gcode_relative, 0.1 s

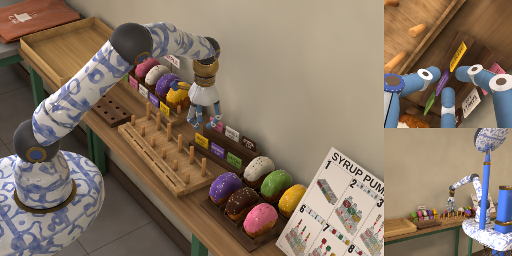R 564 -12 116, 0 1 -100, 99 13 0, 23, tips 0 -19 146, 17 10 146, -17 10 146. Base. Camera -320 -1092 1170, 49 62 -61, 80 -60 3

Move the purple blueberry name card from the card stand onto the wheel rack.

G91 G1 X7.1 Y-13.2 Z-9.6 A0.1 B0.0 C0.8 S23.0
